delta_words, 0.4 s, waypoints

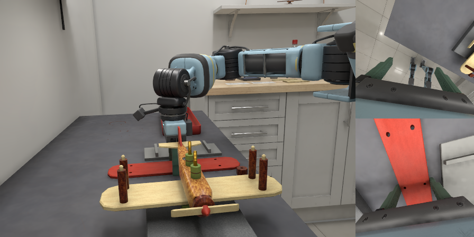R -15 276 678, 0 100 0, -13 0 99, 74. L 219 86 177, 0 100 0, -36 0 93, 110. Base. Camera 288, -1 22 97, 100 3 0

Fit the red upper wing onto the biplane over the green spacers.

R right 6 up 145 near 21 close 6
